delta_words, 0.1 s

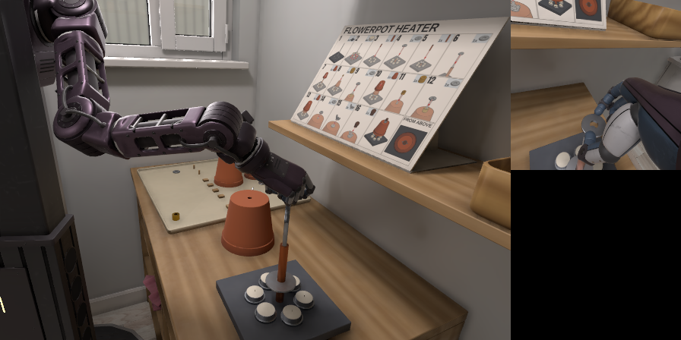R 79 264 540, 20 87 45, 94 -3 -34, 16, tips 14 17 91, 15 55 93, 5 38 54, -8 36 48, -18 34 44. Base. Camera 1319, 2 37 93, 100 -5 0

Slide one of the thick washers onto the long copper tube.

R left 1 down 4 tipnear 1 close 15t499502498i501494497m500500499r500499499l500500499
